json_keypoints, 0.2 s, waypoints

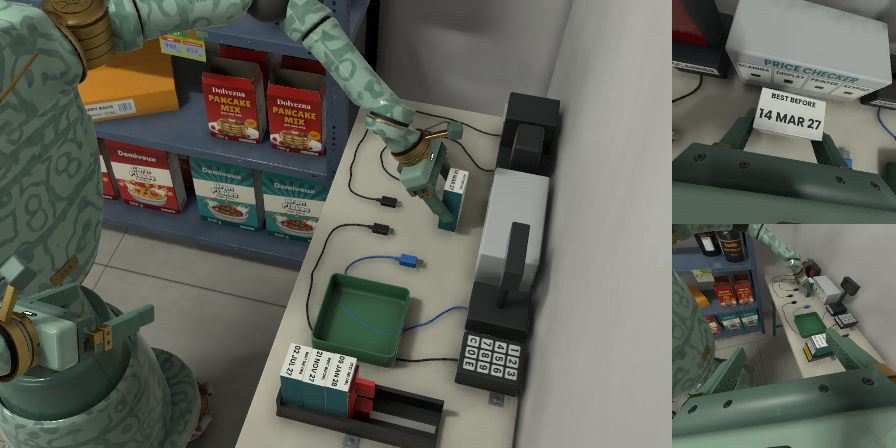R 403 -116 364, 7 85 -52, 97 7 25, 110. L 613 498 57, 59 12 -80, 20 -98 0, 71. Base. Camera 882 -422 1124, -31 56 -77, 87 49 0
{"right": {"points": [394.7, -218.8, 426.5, 340.6, -121.0, 348.2, 466.1, -111.9, 380.7]}, "left": {"points": [542.2, 483.7, 152.5, 622.2, 453.3, 56.8, 604.2, 542.7, 56.8]}, "base": [0.0, 0.0, 0.000]}

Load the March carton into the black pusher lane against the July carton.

{"right": {"points": [394.9, -218.9, 426.3, 340.8, -121.1, 348.0, 466.3, -112.0, 380.5]}, "left": {"points": [543.8, 483.5, 149.4, 624.0, 453.2, 53.8, 606.0, 542.6, 53.9]}, "base": [0.0, 0.1, 0.000]}
